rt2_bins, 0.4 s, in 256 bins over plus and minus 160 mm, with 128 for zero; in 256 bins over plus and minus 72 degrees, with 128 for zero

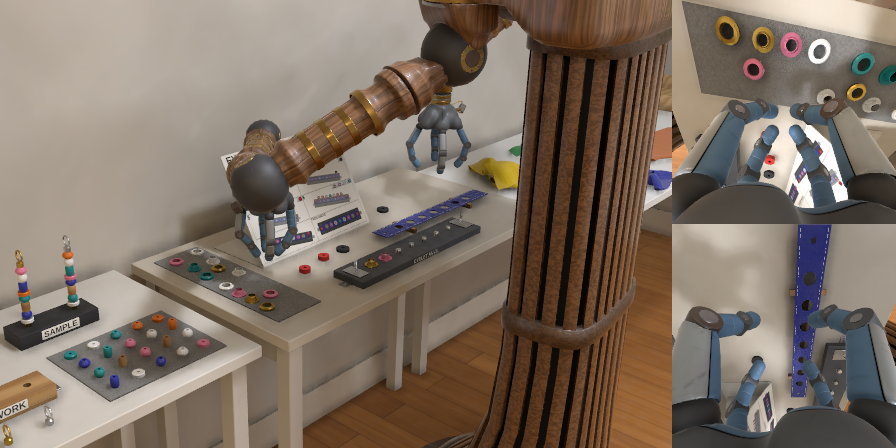R 494 -450 139, 0 0 -100, -62 79 0, 96, tips 0 -58 179, 58 0 178, 0 58 178, -58 0 178. L 551 259 87, -1 -1 -100, 66 75 -1, 30, tips 0 25 179, 25 0 179, 0 -25 179, -24 0 179. Base. Camera -726 1727 942, 55 -75 -38, -81 -59 1

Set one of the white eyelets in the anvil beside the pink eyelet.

0 128 128 128 128 128 128 130 128 128 128 128 128 128 128 128 128 128 128 128 189 136 118 128 128 131 215 128 128 128 128 128 128 128 128 128 128 128 128 128 128 128
